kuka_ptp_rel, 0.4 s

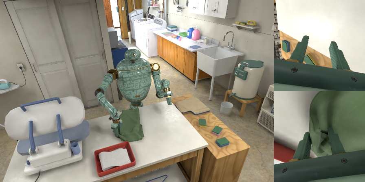R joints 87 36 -98 64 -121 75 -37, 633 -301 33, 23 -3 -97, -72 67 -19, 35. L joints 32 1 -1 124 65 -152 -24, 513 240 158, 58 0 -81, -81 0 -58, 45. Torso joints 342. Base. Camera 1822 -317 1162, -85 16 -51, 23 97 -8

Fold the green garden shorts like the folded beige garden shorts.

R: PTP_REL {A1 0.62, A2 0.16, A3 0.02, A4 -0.26, A5 0.48, A6 0.51, A7 -1.35}
